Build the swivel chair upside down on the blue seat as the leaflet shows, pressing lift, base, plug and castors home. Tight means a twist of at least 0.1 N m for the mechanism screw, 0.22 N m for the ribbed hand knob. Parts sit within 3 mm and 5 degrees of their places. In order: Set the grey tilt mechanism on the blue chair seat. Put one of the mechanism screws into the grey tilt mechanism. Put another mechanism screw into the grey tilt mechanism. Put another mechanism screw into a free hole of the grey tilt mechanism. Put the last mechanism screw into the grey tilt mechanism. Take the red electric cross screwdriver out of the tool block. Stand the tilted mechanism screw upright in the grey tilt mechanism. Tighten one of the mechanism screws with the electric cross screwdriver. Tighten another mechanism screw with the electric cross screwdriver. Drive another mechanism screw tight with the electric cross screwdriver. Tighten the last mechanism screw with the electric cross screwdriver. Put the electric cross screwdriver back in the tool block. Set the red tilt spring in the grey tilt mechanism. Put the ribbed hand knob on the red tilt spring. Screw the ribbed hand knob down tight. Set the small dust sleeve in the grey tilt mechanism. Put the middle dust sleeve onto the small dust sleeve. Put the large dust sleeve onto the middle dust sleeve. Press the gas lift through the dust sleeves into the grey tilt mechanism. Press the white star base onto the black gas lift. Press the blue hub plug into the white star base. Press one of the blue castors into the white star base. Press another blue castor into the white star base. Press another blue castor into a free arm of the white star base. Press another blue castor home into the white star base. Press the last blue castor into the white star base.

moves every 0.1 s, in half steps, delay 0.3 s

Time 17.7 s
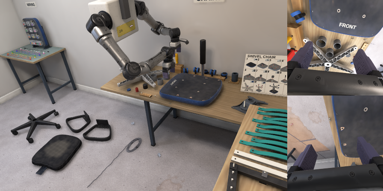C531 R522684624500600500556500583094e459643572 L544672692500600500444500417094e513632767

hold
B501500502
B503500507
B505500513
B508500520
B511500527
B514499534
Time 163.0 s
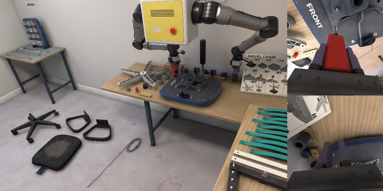C531 R653705637500600499446499416018e671604579 L537688655501600499544499410042e471639704

hold
hold
hold
hold
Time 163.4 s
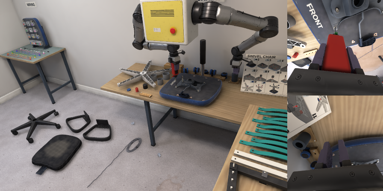C531 R653705637500600499446499416018e671604579 L536688655500600499544499410042e471639704

L496514494
hold
L500514500
L501514496
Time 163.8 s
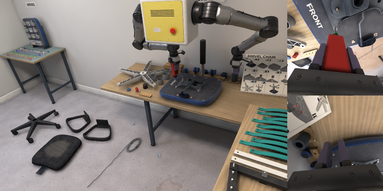C531 R653705637500600499446499416018e671604579 L537688655501600499544499410042e471639704

hold
hold
hold
hold
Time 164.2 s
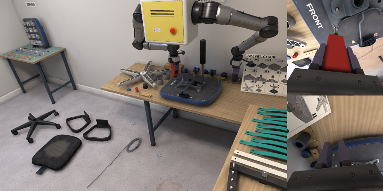C531 R653705637500600499446499416018e671604579 L537689655501600499544499410042e471639704

hold
hold
L499512502
hold
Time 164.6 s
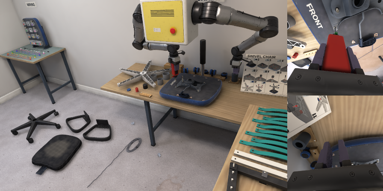C531 R653705637500600499446499416018e671604579 L537689655501600499544499410042e470639703

hold
L500514500
hold
hold
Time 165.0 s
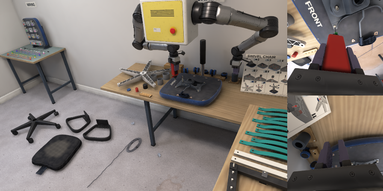C531 R653705637500600499446499416018e671604579 L536689655500600499544499410042e470639704

hold
hold
hold
hold
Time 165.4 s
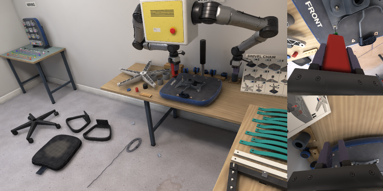C531 R653705637500600499446499416018e671604579 L536689655500600499544499410042e471639703

L499516502
hold
hold
hold
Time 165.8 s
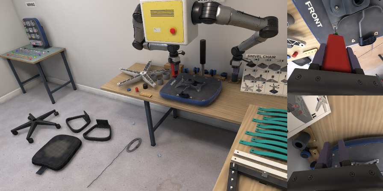C531 R653705637500600499446499416018e671604579 L536689655500600499544499410042e471639703

hold
hold
hold
hold
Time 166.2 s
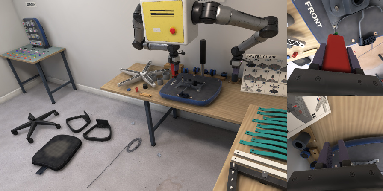C531 R653705637500600499446499416018e671604579 L537689655500600499543499410042e470639704

hold
L499512502
L499510502
L499508502
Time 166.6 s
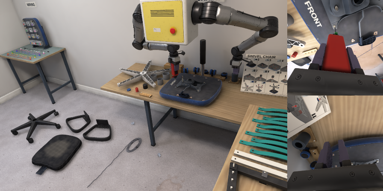C531 R653705637500600499446499416018e671604579 L536689655500600498543499410042e470639704

hold
hold
hold
R500500500
